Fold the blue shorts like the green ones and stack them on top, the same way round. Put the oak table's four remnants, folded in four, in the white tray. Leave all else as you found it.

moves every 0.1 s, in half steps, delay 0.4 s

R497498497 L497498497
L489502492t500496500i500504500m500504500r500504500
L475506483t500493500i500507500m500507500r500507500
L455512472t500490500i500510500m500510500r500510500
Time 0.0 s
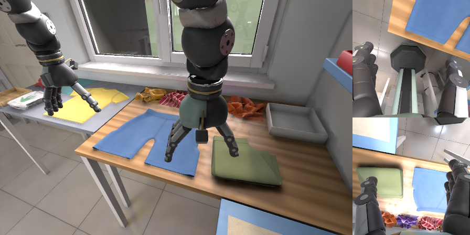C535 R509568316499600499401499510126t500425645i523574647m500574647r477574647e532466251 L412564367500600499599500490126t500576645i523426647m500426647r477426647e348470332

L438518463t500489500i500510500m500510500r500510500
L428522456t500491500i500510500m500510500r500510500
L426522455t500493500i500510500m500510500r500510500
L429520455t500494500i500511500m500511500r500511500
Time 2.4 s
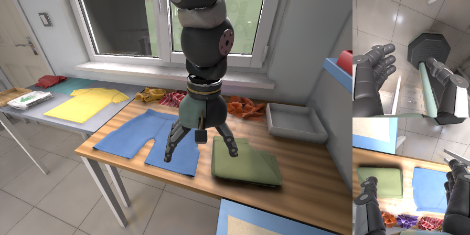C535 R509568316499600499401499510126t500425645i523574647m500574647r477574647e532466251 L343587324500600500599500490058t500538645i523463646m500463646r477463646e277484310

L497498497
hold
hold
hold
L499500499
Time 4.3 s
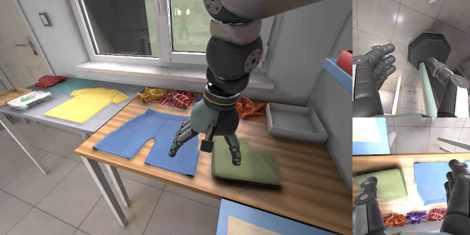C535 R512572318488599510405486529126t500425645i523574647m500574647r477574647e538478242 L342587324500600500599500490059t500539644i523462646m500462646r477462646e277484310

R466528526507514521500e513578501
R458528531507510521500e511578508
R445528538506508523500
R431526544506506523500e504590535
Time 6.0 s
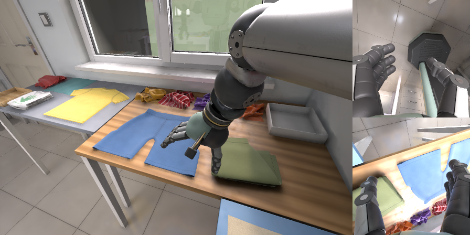C535 R505581326469593522419462545126t500425645i523574647m500574647r477574647e543501239 L343586324500600500599500490059t500539644i523462646m500462646r477462646e277484310

R486498503t500502500i500498500m500498500r500498500
R472498509500498497500t500506500i500494500m500494500r500494500e504622527
R465498510499496496500t500509500i500491500m500491500r500491500e499640544
R506500497500500500500t500510500i500490500m500490500r500490500
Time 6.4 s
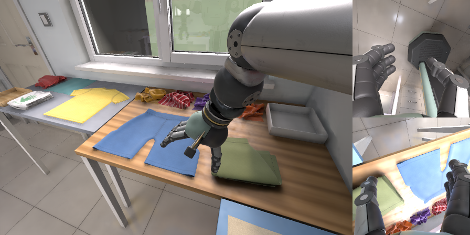C535 R505580326469593522419462545126t500425645i523574647m500574647r477574647e543499239 L342586324500600500599500490059t500539644i523462646m500462646r477462646e277484310

R506500497t500510500i500490500m500490500r500490500 L504496499
Rt500508500i500490500m500490500r500490500
Rt500506499i500489499m500489499r500489499
Rt500506499i500489499m500489499r500489499
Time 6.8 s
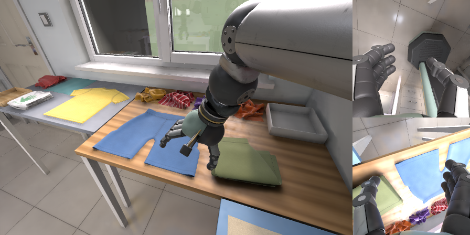C535 R503580327470593522418463545116t500432645i523566647m500566647r477566647e543502240 L342587324500600499599500490059t500539644i523462646m500462646r477462646e277484310

R503500497t500506500i500489500m500489500r500489500
Rt500508499i500489500m500489500r500489500e500494500
Rt500509499i500494500m500494500r500494500e499484501
Rt500510500i500495500m500495500r500495500
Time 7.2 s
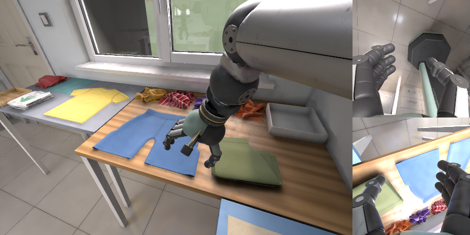C535 R504580327470593522418463545094t500441645i523553647m500553647r477553647e543502240 L342586324500600500599500490059t500539644i523462646m500462646r477462646e277484310

R499498496t500510500i500495500m500495500r500495500
Rt500510500i500496500m500496500r500496500
Rt500501500i500498500m500498500r500498500
Rt500501500i500497500m500497500r500497500
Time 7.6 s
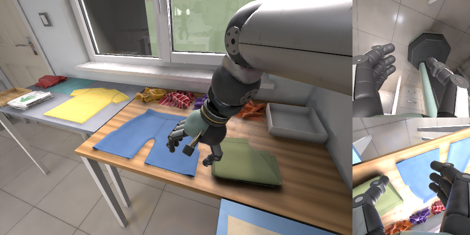C535 R504580327470593522419463545075t500449645i523542646m500542646r477542646e543500240 L343586324500600500599500490059t500539644i523462646m500462646r477462646e277484310

Rt500506500i500495500m500495500r500495500 L504498499500500497500
Rt500503500i500499500m500499500r500499500 L514492497499500490500
Rt500503500i500499500m500499500r500499500 L528486494499500482500
Ri500502500m500502500r500502500 L544480493499500473500
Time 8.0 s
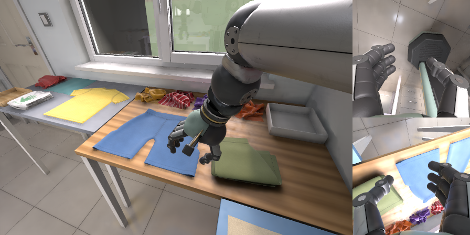C535 R504580327470593522419463545064t500457645i523538646m500538646r477538646e543500240 L342586324500600500599500490059t500539644i523462646m500462646r477462646e277484310

Ri500502500m500502500r500502500 L555474493499500467500e466536472
L557474491497500466500
L558476493496500465500
L558474493496500465500
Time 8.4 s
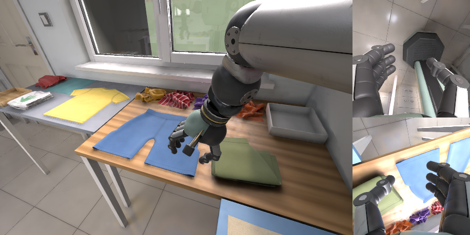C535 R504580327470593522419463545058t500460645i523536646m500536646r477536646e543500240 L347584323510600499599490490059t500539644i523462646m500462646r477462646e275485308

L559474491496500465500
L559474491496500465500
L559474491497502463500
L558474493497500463500
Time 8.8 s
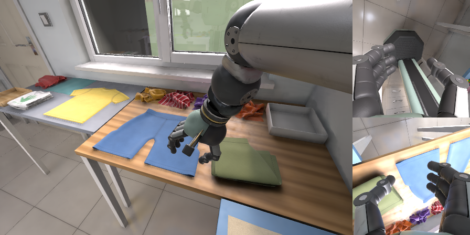C535 R504580327470593522419463545060t500460645i523537646m500537646r477537646e543500240 L361579322534594496593465491059t500539644i523462646m500462646r477462646e268492302

L552478493497500469500
L542482494497500475500
L530488496499500482500e500506500
hold
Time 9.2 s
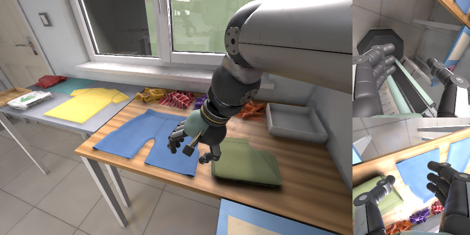C535 R504580327470593522419463545060t500460645i523537646m500537646r477537646e543500240 L376572320560580493579440492059t500539644i523462646m500462646r477462646e264498298

L500498497500500497500
hold
hold
R500496497 L499498499
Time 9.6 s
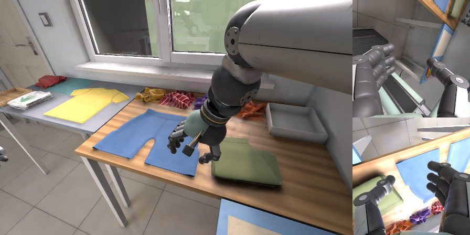C535 R504580327470593522419463545060t500460645i523537646m500537646r477537646e543500240 L383569320570571492571430493059t500539644i523462646m500462646r477462646e264500298

R500488497e501492501 L499490499e501490501
R499476496e501480501 L499476499e501476501
R499462496e501468501 L500464497e501464501
R499452496e500462500 L500454497e500460500
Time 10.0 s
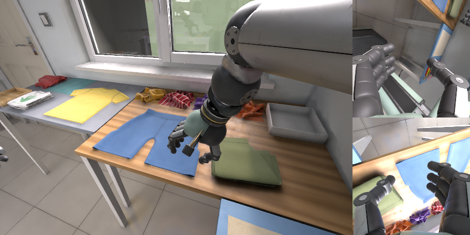C535 R504580327470593522419463545060t500460645i523537646m500537646r477537646e543500240 L383569320570571492570429493059t500539644i523462646m500462646r477462646e264500297

R499454496e500464500 L499454499e499462499
R499460499e501468501 L499460499e500466500
R500466497e501470501 L499466499e500468500
R500470497e501474501 L499470499e501470501
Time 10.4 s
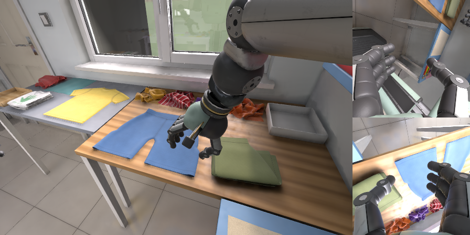C535 R504574327470593522419463545060t500460645i523537646m500537646r477537646e543495240 L383563320570571492570429493059t500539644i523462646m500462646r477462646e264495297

R499468496e501472501 L500468497e501468501
R499464496e501470501 L500466497e500466503
R499460496e501464501 L499462499e500462500
R499466496e501470501 L499466499e499466501
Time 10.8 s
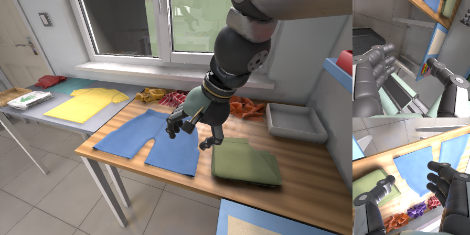C535 R504566327470593522419463545060t500460645i523537646m500537646r477537646e543487240 L383555320570571492571429493059t500539644i523462646m500462646r477462646e264488297

R499464496e501470501 L499464499e500466500
R500466497e500470503 L499468499e500466503
R500464497e500468503 L499464496e500462503
R499460496e501464501 L499460496e500460500
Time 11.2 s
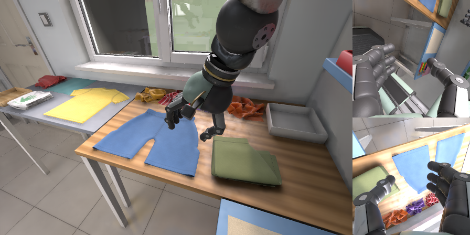C535 R504558327470593522419463545060t500460645i523537646m500537646r477537646e543480239 L383547320570571492570429493059t500539644i523462646m500462646r477462646e264480297

R499460496e501464501 L499460499e500462500
R499460496e501464501 L499462499e500462500
R499468496e500470503 L499468499e500468503
R499476499e501476504 L499476499e501468504
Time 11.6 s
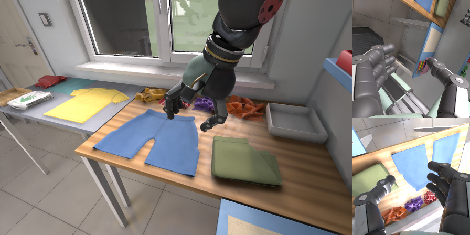C535 R504550327470593522419463545060t500460645i523537646m500537646r477537646e543472240 L383540320570571492570429493059t500539644i523462646m500462646r477462646e264473297

Re501490504 Le501482504
hold
hold
hold
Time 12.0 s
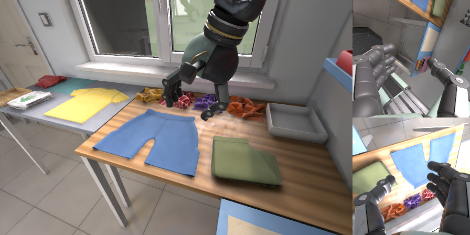C535 R504543327470593522418463545060t500460645i523537646m500537646r477537646e543464240 L383532320570571492570429493059t500539644i523462646m500462646r477462646e264465297

hold
Re500506503
Re503522500
Re504532499
R500498494e503534500
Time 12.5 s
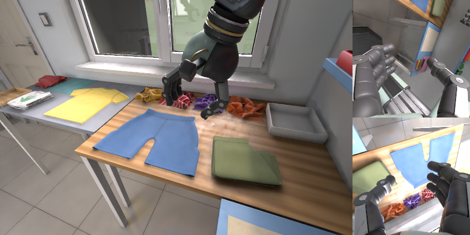C535 R504542327470593522419463545060t500460645i523537646m500537646r477537646e543462240 L383532320570571492570429493059t500539644i523462646m500462646r477462646e264463297

Re501524501
hold
hold
Re501514504
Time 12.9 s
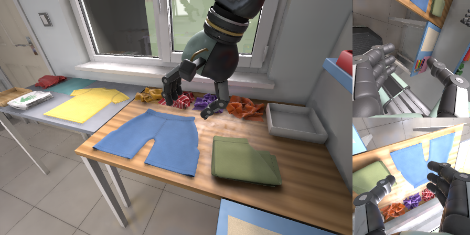C535 R504542327470593522419463545060t500460645i523537646m500537646r477537646e544467240 L383532320570571492570429493059t500539644i523462646m500462646r477462646e264462297

hold
hold
hold
Re501510504
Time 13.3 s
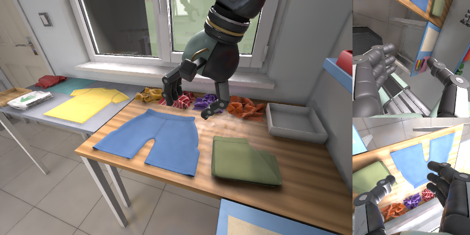C535 R504542327470593522419463545060t500460645i523537646m500537646r477537646e544468240 L383532320570571492570429493059t500539644i523462646m500462646r477462646e264462297

hold
hold
hold
hold
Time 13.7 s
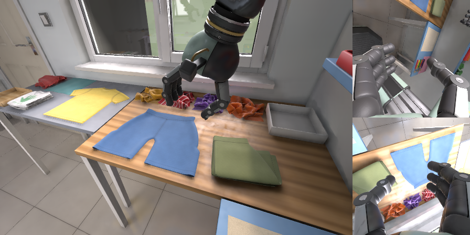C535 R504542327470593522419463545060t500460645i523537646m500537646r477537646e544469240 L383532320570571492571429493059t500539644i523462646m500462646r477462646e264463297

Re501506504
hold
Re501506504
hold
Re500506506
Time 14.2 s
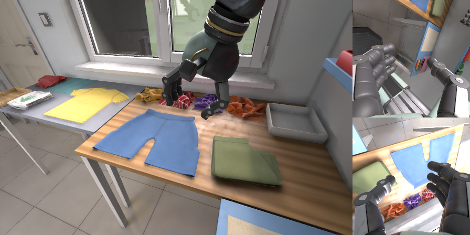C535 R504542327470593522419463545060t500460645i523537646m500537646r477537646e544469240 L383532320570571492570429493059t500539644i523462646m500462646r477462646e264463297

Re500506506
Re501504504
Re500504506
Re501504504
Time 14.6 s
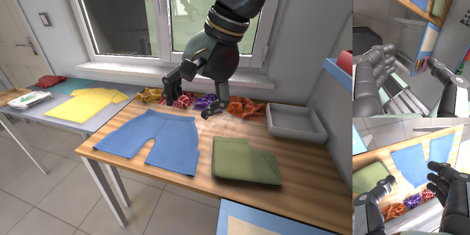C535 R504542327470593522419463545060t500460645i523537646m500537646r477537646e544470240 L383532320570571492570429493059t500539644i523462646m500462646r477462646e264463297

Re500506506
Re500506506
Re500506506
Re501504504
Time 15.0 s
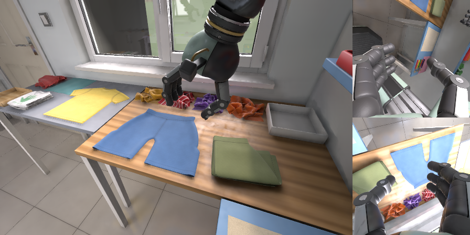C535 R504542327470593522419463545060t500460645i523537646m500537646r477537646e544470240 L383532320570571492570429493059t500539644i523462646m500462646r477462646e264463297

Re500504506
Re500504506
Re500504506
R494500500
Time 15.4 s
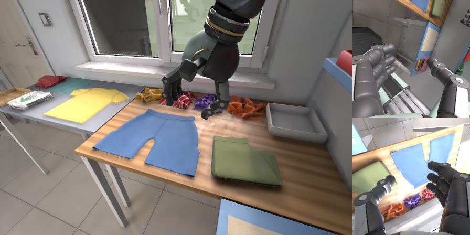C535 R504542327470593522419463545060t500460645i523537646m500537646r477537646e544470240 L383532320570571492570429493059t500539644i523462646m500462646r477462646e264463297

R482500504500498497500e500512517
R467502510500496494500e500496534 Le501498501
R449506520500494492500e497480551
R428508530500492489500e493462578
